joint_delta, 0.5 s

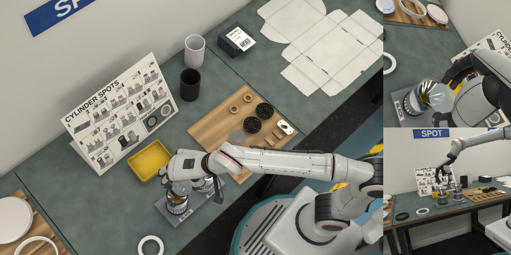R joints -33 -8 106 -17 52 -11, 504 300 178, 1 -3 -100, 86 52 -1, 65, tips 21 24 176, 34 110 178, 9 110 178, -14 60 80, -31 60 72. Torso joints 325. Base. Camera 214 678 1566, 26 -36 -89, -76 -65 4

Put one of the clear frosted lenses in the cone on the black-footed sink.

R480522488514484500485t500509499i499495500m500495499r500500500l501500500 B500500500
